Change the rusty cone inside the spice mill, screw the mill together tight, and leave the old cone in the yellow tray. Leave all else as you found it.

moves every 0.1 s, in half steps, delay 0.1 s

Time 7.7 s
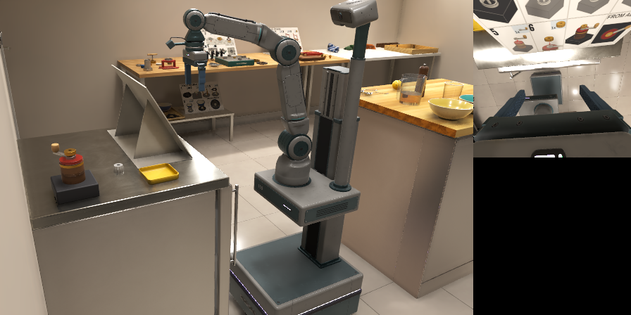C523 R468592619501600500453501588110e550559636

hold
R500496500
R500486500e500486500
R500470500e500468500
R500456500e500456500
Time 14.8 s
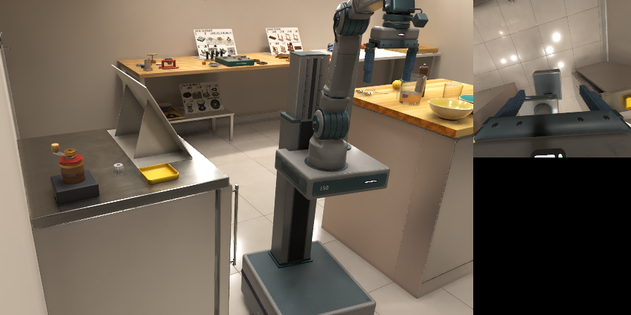C523 R598559505500600501405501470110e596526589

B570495430
B573495427
B575494424
B576494424
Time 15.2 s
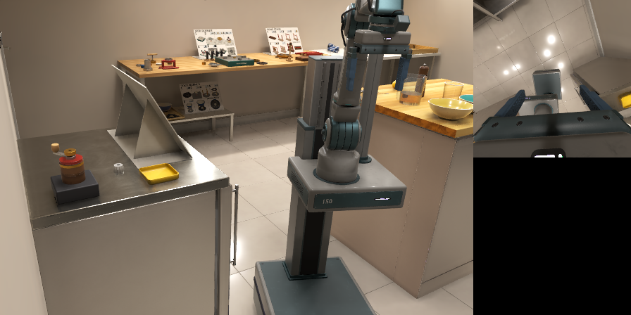C523 R580559479500600501401501490110e595526561

B576494424
B576494425
B574495427
B572495428
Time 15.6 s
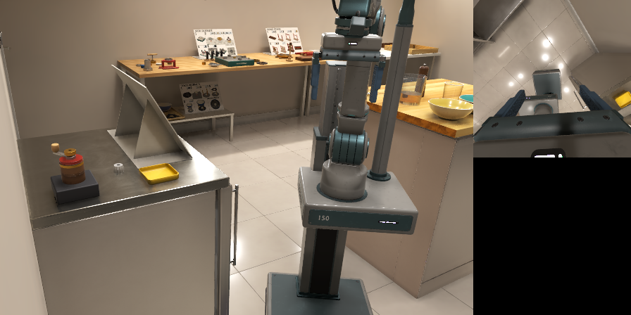C523 R554559454501600501401501512110e588526531

B568495432
B564495435
B559496442
B553497448
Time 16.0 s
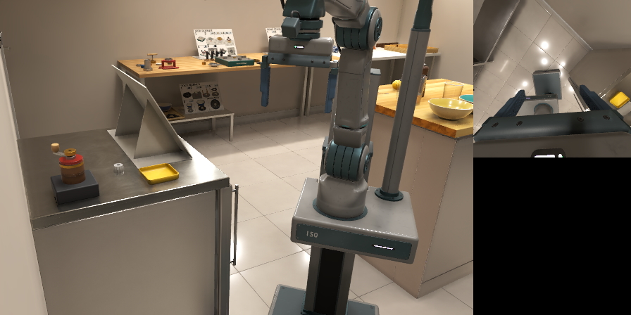C523 R524559435501600501406501534110e572526501

B547497454
B540498460
B533498469
B525499478
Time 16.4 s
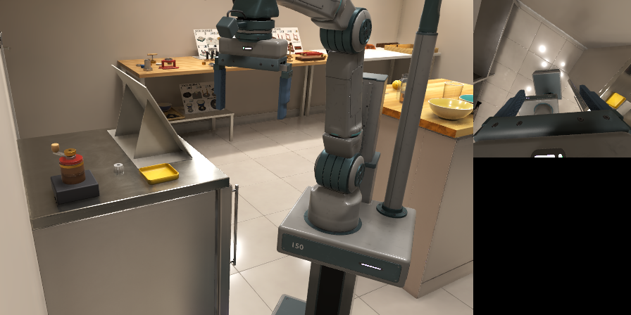C523 R506559428501600500411501545110e564526490

R503500500 B516499486
B508499494
hold
R501498501
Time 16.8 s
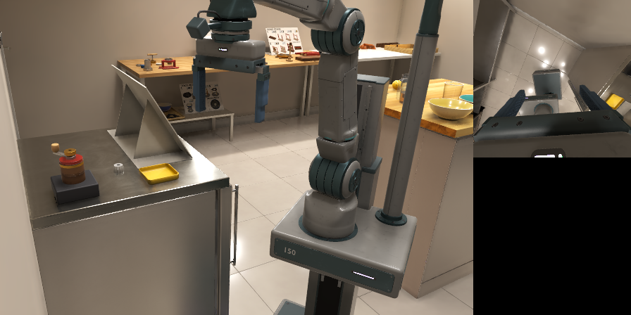C523 R499559425501600500413501549110e559526484

hold
hold
B500500500
B504500495
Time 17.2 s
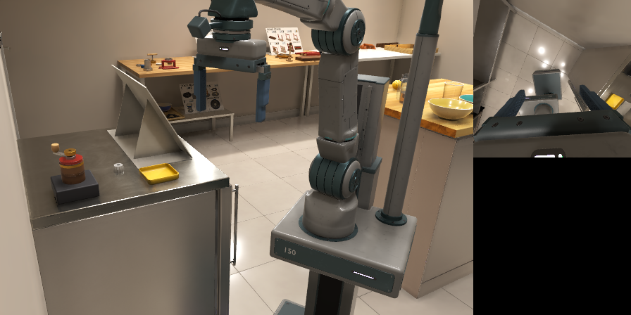C523 R499559425501600500413501549110e559526484

B513500484
B525499468
R494502497 B537499456
B546498446
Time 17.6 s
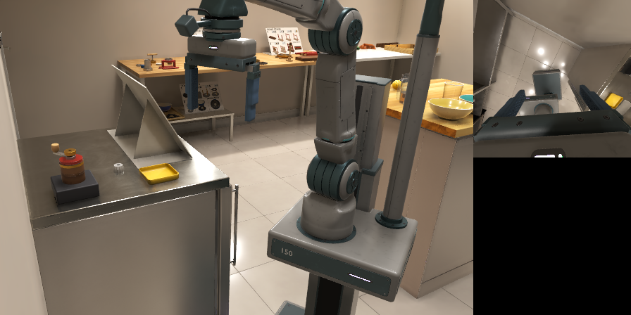C523 R492559425501600500415500553110e555526481

R497500500 B553498437
B557497428
B559496425
B558496424
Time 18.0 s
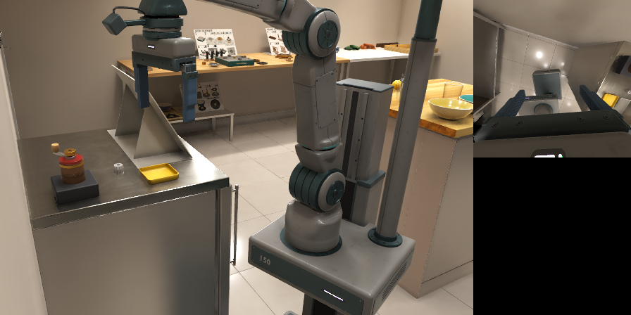C523 R467559425501600500426501567110e538526469

B555497430
B548498439
B539498449
B528499462
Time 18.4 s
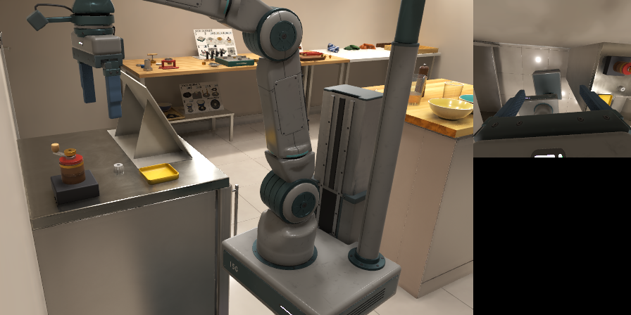C523 R436559431501600500442501582110e514526458

B516500479
R504500499
R505498497
hold
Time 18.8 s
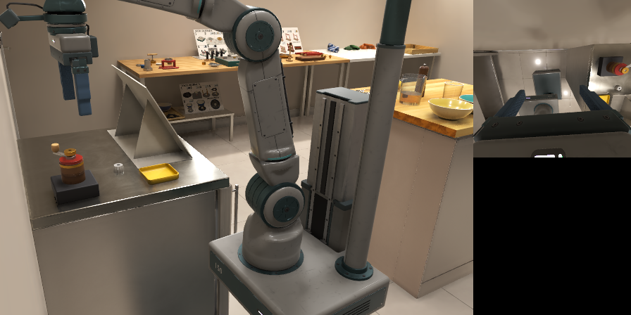C523 R429559434501600500446501584110e510526457

hold
hold
hold
hold
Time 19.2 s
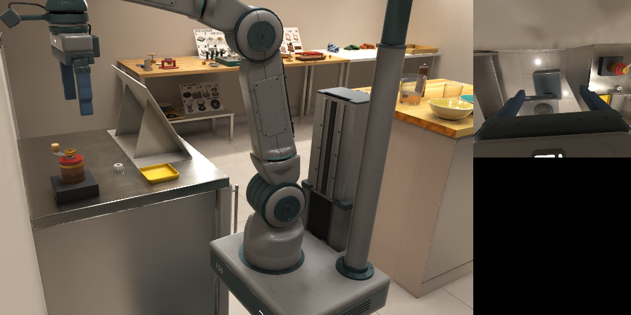C523 R430559434501600500446501584110e510526457

hold
hold
hold
R491508516500524500460
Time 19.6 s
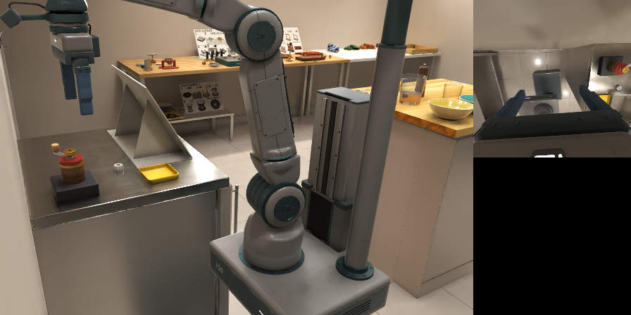C523 R429559434501600500447501585110e510526457

R482516532499550502460
R472526554499580502460
R466532567499600502474
R462536574500612500500
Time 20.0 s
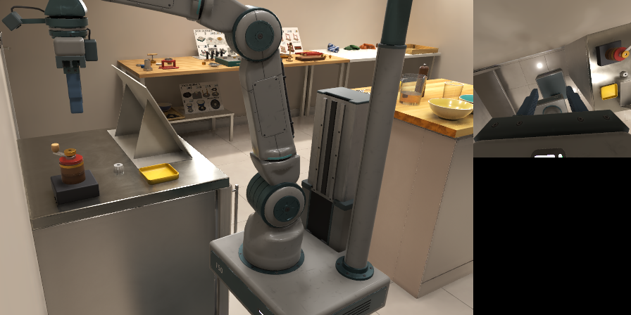C523 R426562440500600500475500597050e510526458

R461536576500616500500
R461536576500616500500
R462536574499614502500
R462536574500614500500
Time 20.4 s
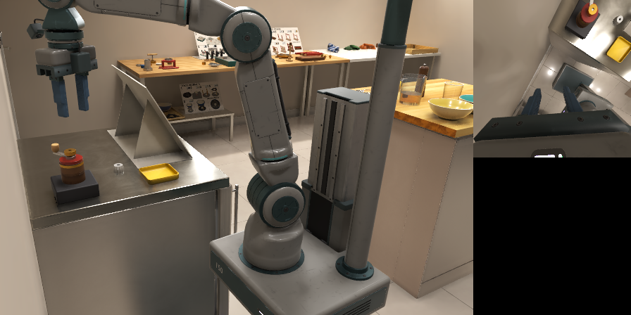C523 R419569455500600500553500585044e505527458

R462536574500616500500
R460538574499616502500
R460538574499614502500
R462538574499614502500
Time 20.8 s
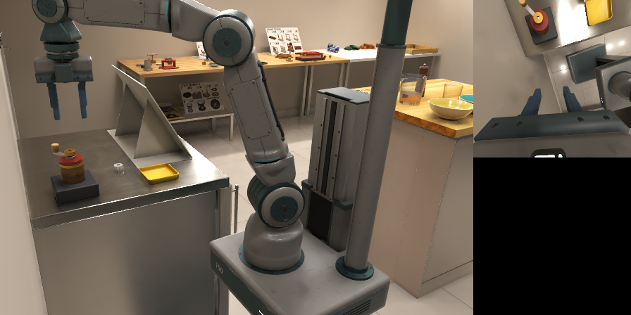C523 R410578472500600500599500510044e496530459

R462538574500616500500
R464538575500616500500
R462538574499614502500
R462540572499614502500
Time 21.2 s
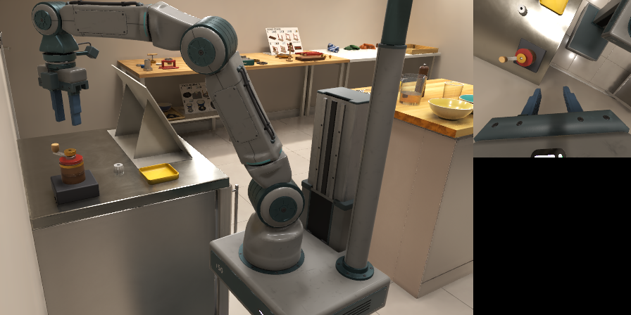C523 R403584485501600500582499443044e487533460

R462540572499614502500
R463542571500612500500
R466540567500606500500
R474534553500586500500
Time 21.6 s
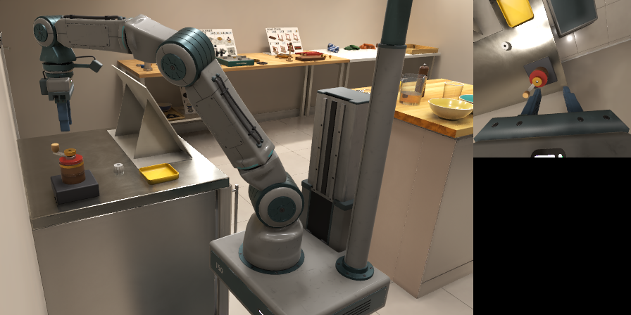C523 R396593500500600500516500401044e475540461

R483526537502562501500
R490518520502538501500
R495512509499522502500
R497506503499510502500
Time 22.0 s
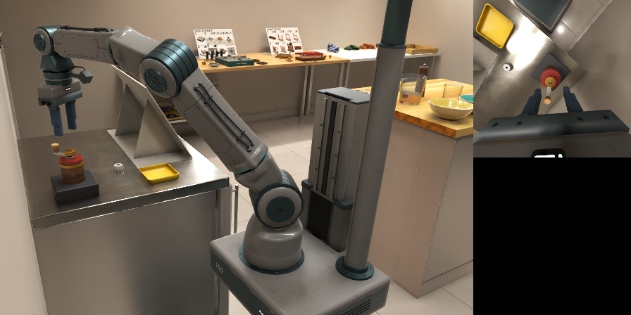C523 R392598509501600500469500405044e467546463

hold
hold
hold
R502500501
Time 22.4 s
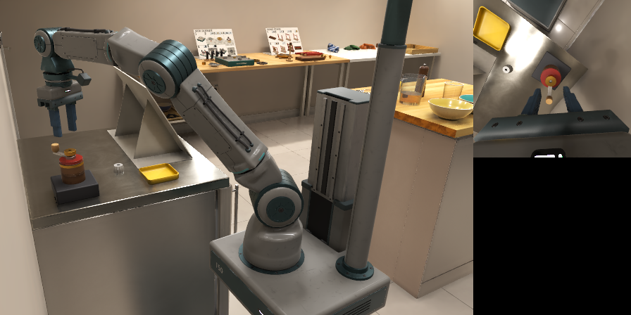C523 R391599509500600500465500406044e467546463

hold
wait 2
R503524503500504500500
R507550504500506500500
R507568504500506500500
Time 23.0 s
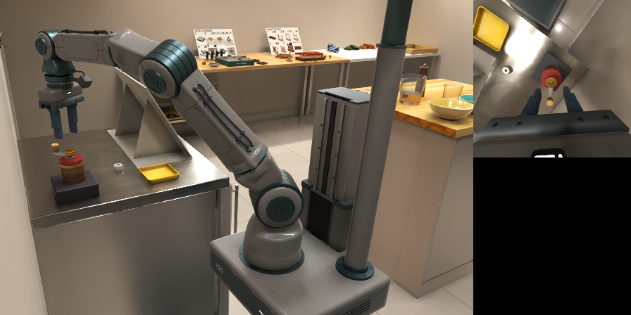C523 R392602509500600500463500407044e467546463

R504564501500504500500
R500548500
R500528500
R500510500
